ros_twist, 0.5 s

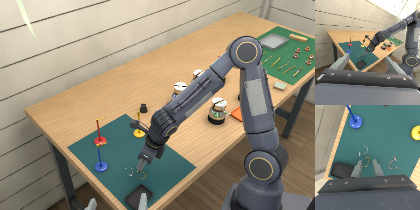R 459 -207 51, 33 2 -94, -12 -99 -6, 31. L 432 102 284, 12 -95 -28, -95 -19 23, 110. Camera 274 451 880, 16 -76 -63, -98 -22 2

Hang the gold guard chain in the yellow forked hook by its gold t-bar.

right_twist: {linear: {x: 0.001, y: 0.000, z: -0.006}, angular: {x: -0.06, y: -0.02, z: 0.07}}
right_gripper: {position: 0.031}
left_twist: {linear: {x: 0.000, y: 0.000, z: 0.000}, angular: {x: 0.00, y: 0.00, z: 0.00}}
left_gripper: {position: 0.110}
